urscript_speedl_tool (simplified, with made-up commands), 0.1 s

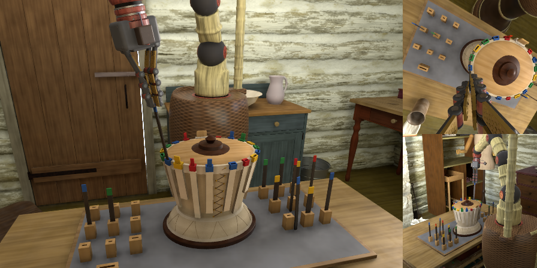R -117 128 648, 16 98 12, 74 -20 64, 2. Base. Camera 551, 0 32 95, 100 0 0

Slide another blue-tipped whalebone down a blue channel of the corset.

speedl(in_tool([0.000, 0.000, 0.158, 0.00, 0.00, 0.00]), a=5)
rq_move(254)
set_base([0.000, 0.000, 0.00])
